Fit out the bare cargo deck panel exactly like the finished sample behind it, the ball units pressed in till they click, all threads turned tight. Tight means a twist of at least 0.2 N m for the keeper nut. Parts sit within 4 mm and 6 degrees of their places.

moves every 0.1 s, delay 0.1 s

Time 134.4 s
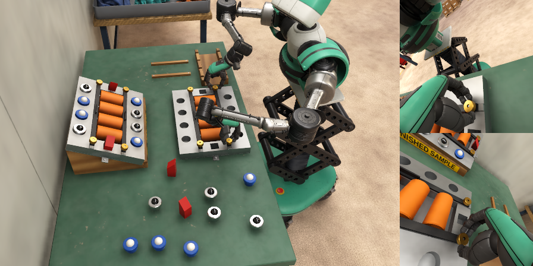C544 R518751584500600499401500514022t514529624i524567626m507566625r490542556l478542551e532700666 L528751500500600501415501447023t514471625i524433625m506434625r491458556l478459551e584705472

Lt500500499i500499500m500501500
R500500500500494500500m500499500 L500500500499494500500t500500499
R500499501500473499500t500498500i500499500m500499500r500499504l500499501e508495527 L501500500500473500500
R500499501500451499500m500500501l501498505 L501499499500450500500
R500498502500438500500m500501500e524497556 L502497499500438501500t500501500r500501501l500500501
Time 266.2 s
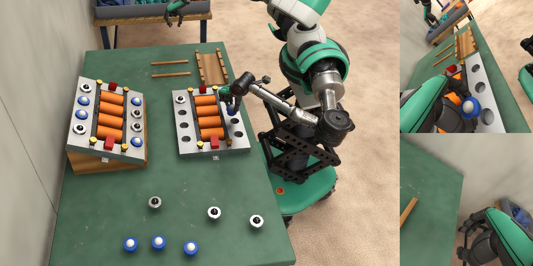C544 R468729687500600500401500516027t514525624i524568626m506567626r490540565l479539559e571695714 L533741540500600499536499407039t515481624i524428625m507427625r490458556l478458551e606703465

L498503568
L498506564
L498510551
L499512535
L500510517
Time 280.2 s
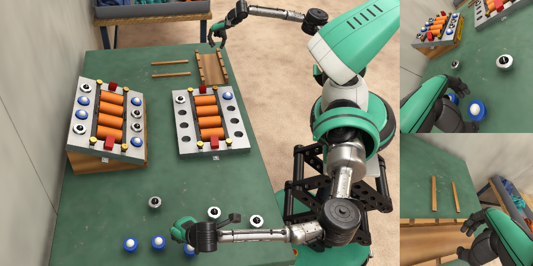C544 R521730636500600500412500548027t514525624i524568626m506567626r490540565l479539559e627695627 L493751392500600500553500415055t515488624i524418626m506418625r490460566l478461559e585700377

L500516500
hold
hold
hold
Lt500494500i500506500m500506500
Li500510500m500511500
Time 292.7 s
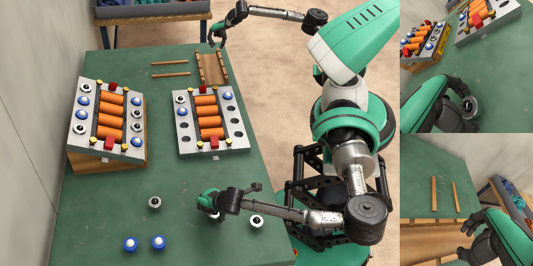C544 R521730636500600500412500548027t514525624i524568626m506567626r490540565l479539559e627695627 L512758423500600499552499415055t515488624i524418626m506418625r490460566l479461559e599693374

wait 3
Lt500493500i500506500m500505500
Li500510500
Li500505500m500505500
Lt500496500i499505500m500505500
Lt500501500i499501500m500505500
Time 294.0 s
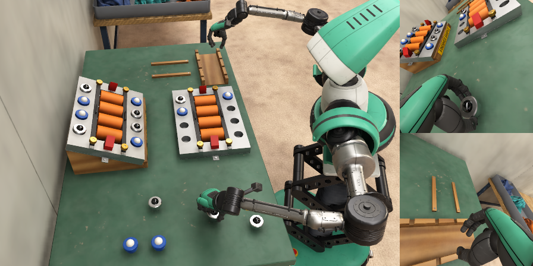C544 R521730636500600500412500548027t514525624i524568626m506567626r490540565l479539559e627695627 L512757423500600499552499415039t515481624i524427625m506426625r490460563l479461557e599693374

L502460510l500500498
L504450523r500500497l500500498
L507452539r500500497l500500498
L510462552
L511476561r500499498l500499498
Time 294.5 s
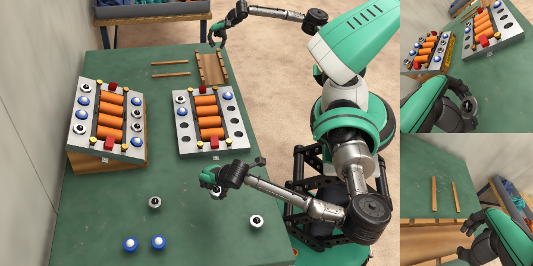C544 R521729636500600500412500548027t514525624i524568626m506567626r490540565l479539559e627695627 L514737434500600499552499415039t515481624i524427625m506427625r491460559l479460554e599692374

L511486565
L511493567
L512497567501500500500r499499498l500499499
L512499567e452520521
L512499567e449518529
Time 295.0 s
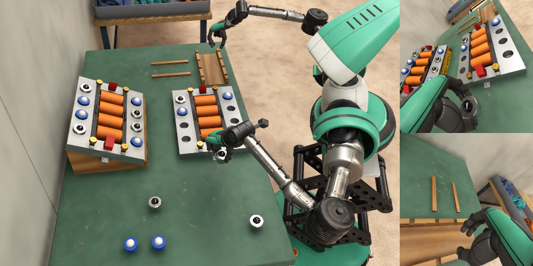C544 R521730636500600500412500548027t514525624i524568626m506567626r490540565l479539559e627695627 L520732467500600499552499415039t515481624i524427625m506427625r490459557l478459552e581700379

L512499568r500498499e447516537
L512499568e448515544
L511499568501499500500e451512550
L511499568e455509555
L512499568501500500500e461506559
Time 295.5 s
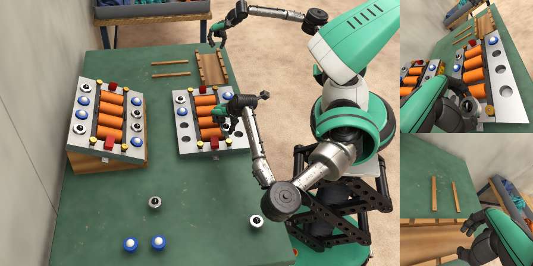C544 R521730636500600500412500548027t514525624i524568626m506567626r490540565l479539559e627694627 L525732502500600499552499415039t515481624i524427625m506427625r490457556l478459551e555708399

L513500568e467503562
L513501567e474500563
L512504567e481499563
L511510565501500500500e488501561
L511518562e494505557
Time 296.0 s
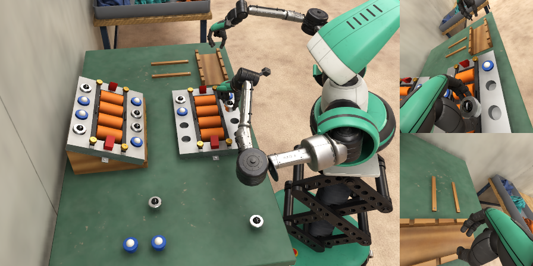C544 R521729636500600500412500548027t514525624i524568626m506567626r490540565l479539559e627695627 L531733536500600499552499415039t515481624i524427625m506427625r490457556l478459551e539709430

L509526549e499510543
L505530530e502513524
L502525513e502511508
L500513503
hold
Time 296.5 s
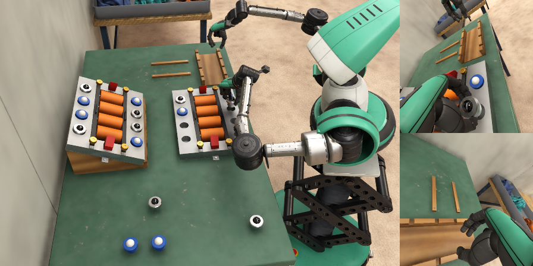C544 R521730636500600500412500548027t514525624i524568626m506567626r490540565l479539559e627695627 L534746554500600499552499415039t515481624i524427625m506427625r490457556l478459551e538713449

hold
hold
L501504498
L501507497
L500509498
L500509499
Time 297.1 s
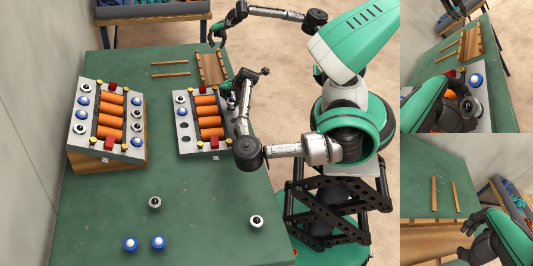C544 R521730636500600500412500548027t514525624i524568626m506567626r490540565l479539559e627695627 L534747553500600500552500415039t515481624i524427625m506427625r490457556l478459551e538715449

L500510500
L500510500
L500509500
L500507499
L500504499
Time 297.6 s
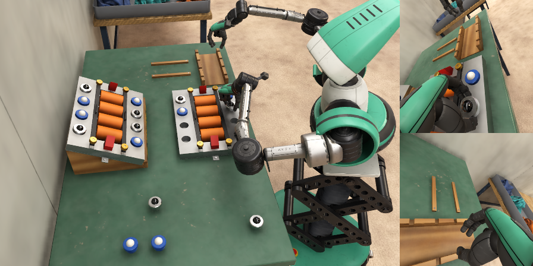C544 R521730636500600500412500548027t514525624i524568626m506567626r490540565l479539559e627695627 L534753553500600500552500415039t515481624i524427625m506427625r490457556l478459551e538717448

hold
hold
hold
hold
hold
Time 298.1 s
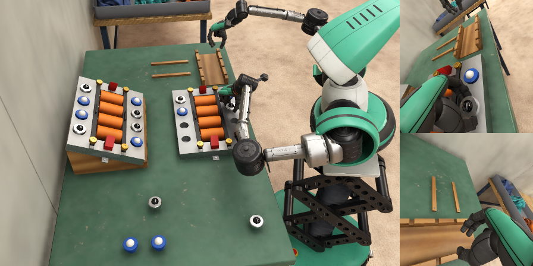C544 R521730636500600500412500548027t514525624i524568626m506567626r490540565l479539559e627695627 L534754553500600500552500415039t515481624i524427625m506427625r490457556l478459551e539718448

hold
L500499499
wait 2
Lt501489498i499506499m500505499
L500498499t499500500i500501500m500501500
Lt500501500i500499500m500499500
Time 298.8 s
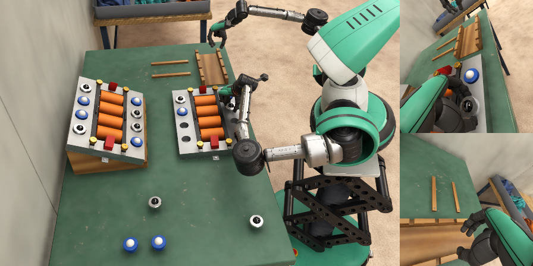C544 R521730636500600500412500548027t514525624i524568626m506567626r490540565l479539559e627695627 L534754553500600500552500415040t515481624i524427625m507426625r490457556l478459551e539718448

L500497499t500502500i500499500m500499500
L500493499t500502500i500498500m500498500
L501489499t500502500i500498500m500497500
L501490499t500504500i499495500m500495500r500502504l500501502
L500493500t500496500i499503500m500503500r500503510l501502508
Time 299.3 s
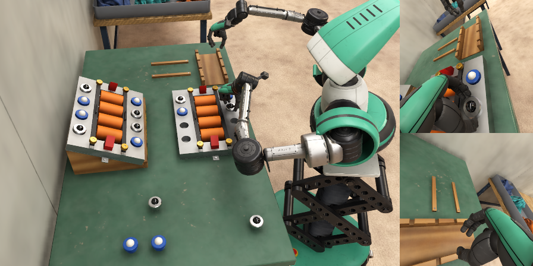C544 R521730636500600500412500548027t514525624i524568626m506567626r490540565l479539559e627695627 L534751553500600500552500415046t515484624i525423625m507423625r490457556l478459551e538717448

L500496500t500489500i499508500m500511500
L500497500t500497500i500503500m500503500r500501506
Lt501486497i499507499m500506498r500500501l500500501
Lt500499500i500503500m500503500r500500501l500500501
L501501500t500497500i500505500
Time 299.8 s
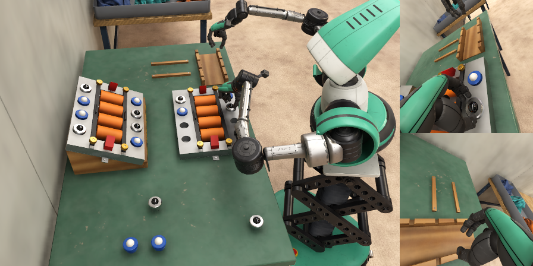C544 R521730636500600500412500548027t514525624i524568626m506567626r490540565l479539559e627695627 L534749553500600500552500415029t515474623i523430625m507430624r490460565l479461559e538716448

Lt499500501i501503500m500503501
L501502500t501482496i499509498m499508497r500500498l500500499
L500502500t500500501i500501500m500501500r500500499l500501500
L500505500t501492498i499505499m500505499l500500499
L500506500t499508502i501497501m500497502r500500501l500500501
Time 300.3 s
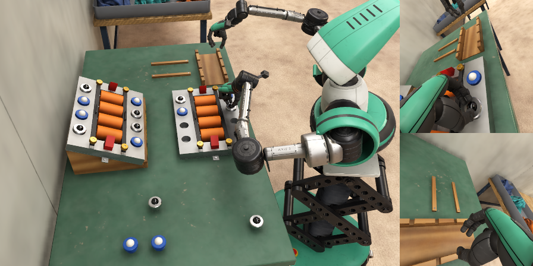C544 R521730636500600500412500548027t514525624i524568626m506567626r490540565l479539559e627695627 L534750553500600500552500415016t515467623i523436625m506436624r490460565l479461559e538716448

L500508500
L500511500t500507501i501496501
L500515499m500497501
L499518499t500508502i500496501
L499519499t500509502i500495501m501496501
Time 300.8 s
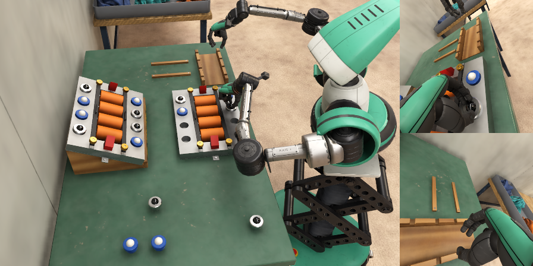C544 R521729636500600500412500548027t514525624i524568626m506567626r490540565l479539559e627695627 L534751553499600501552501415017t515468623i524437625m506436625r490460566l478461560e538717448

Lm501495501
Lt500510503i501494501m501495501
Lt500511503
L499515499t500512504i501493502
L499505499t500514504
L498492497t500515503m500497502e498492497
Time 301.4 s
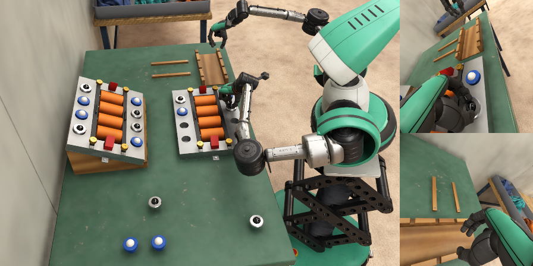C544 R521729636500600500412500548027t514525624i524568626m506567626r490540565l479539559e627695627 L534751553500600501552501415019t515468623i524434625m507433625r490460566l478461560e538718448

L494478487t500516502m499499501
L489465473t500503500i500501500m499500500
L483470455501498500500t500500499i499497499m500496499
L477481443500496500500t500504498i499492499m500490499
L473492436500494500500t500508498i500489499m500488499e512496441
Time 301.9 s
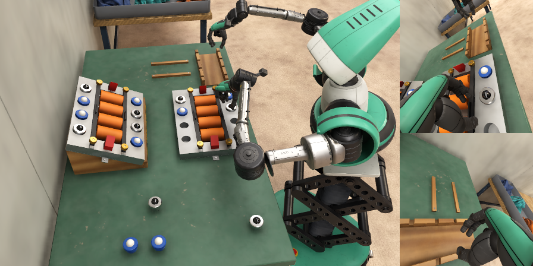C544 R521729636500600500412500548027t514525624i524568626m506567626r490540565l479539559e627695627 L529740540500600501554500416037t515481626i524428626m506429626r490460566l478461560e538713439

L471496435500494500500t500507499e517495441
L471498435500494500500i500496500m500496500
L473500435499493499500
L473500435499493500500
L473500435499493500500
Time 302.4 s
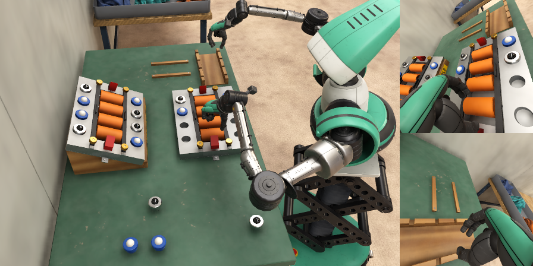C544 R521729636500600500412500548027t514525624i524568626m506567626r490540565l479539559e627695627 L515738507500600501563500422055t515489624i524418625m506418625r490460566l478461560e547711410

L472500435499493500500
L472500435499492499500e532489464
L472500435500492500500e531487470
L473500435500492500500
L473500435500492500500
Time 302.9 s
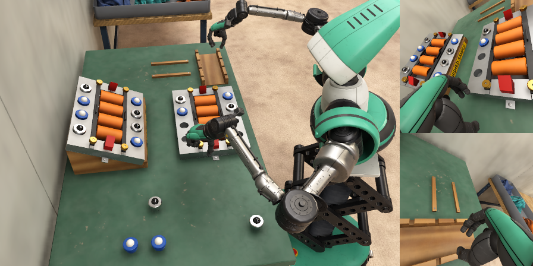C544 R521729636500600500412500548027t514525624i524568626m506567626r490540565l479539559e627694627 L501739474500600501573500431056t515489624i524418625m506418625r490460566l478461560e563707390

L472499436499492500500
L472500436499493500500
L473500436500493500500
L473500436500493500500
L473500436500493500500
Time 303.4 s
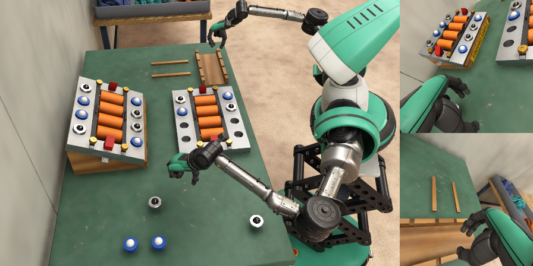C544 R521730636500600500412500548027t514525624i524568626m506567626r490540565l479539559e627694627 L487739441500600501581500442056t515489624i524418625m506418625r490460566l478461560e575703382

L472500435500493500500
L473501436500493500500
L473503437499494500500
L474507440499495500500e488501507
L479511452e487502508
